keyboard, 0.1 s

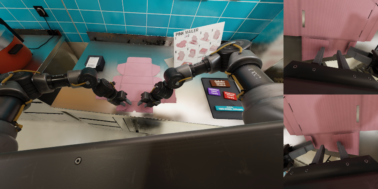R 5 619 283, -49 87 2, 87 49 -4, 40. L -97 619 289, 50 87 -2, 87 -50 -5, 39. Base. Camera 654, 0 86 50, 100 0 0

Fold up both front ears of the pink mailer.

R> r2 L> r1
